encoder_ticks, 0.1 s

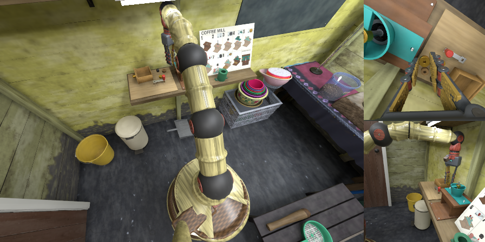R joints 20 46 7 42 0 85 -34, 772 -264 928, 1 0 -100, -24 97 0, 23. Torso joints 6. Base. Camera 37 149 1484, 44 -30 -84, -56 -83 0
2272,2568,2123,2521,2049,3018,1666,23,6,0,0,2048

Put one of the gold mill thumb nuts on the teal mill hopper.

2276,2563,2123,2525,2052,3022,1394,0,6,0,0,2048
